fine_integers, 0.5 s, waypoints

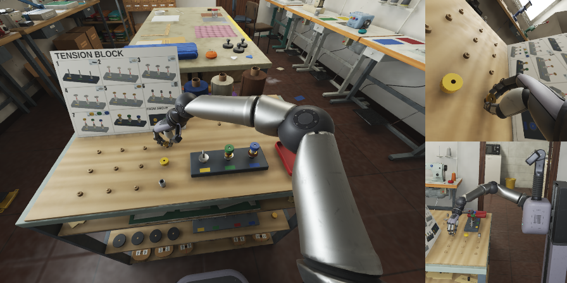R 552 108 30, 1 2 -100, 41 91 2, 17, tips 13 25 104, 19 54 105, 4 54 105, -8 34 51. Base. Head -7 47. Camera 130 -10 472, 68 -8 -73, -12 -99 0
55196,10835,3018,6529,30670,282,1686,1307,2454,10423,1946,5415,10470,447,5385,10452,-847,3402,5068,0,0,0,-1195,8189

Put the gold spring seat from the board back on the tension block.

52780,7682,7671,6533,30672,290,209,1384,3469,10115,1869,4902,10318,449,4914,10289,-850,3579,4705,14,3,3,-1192,8190
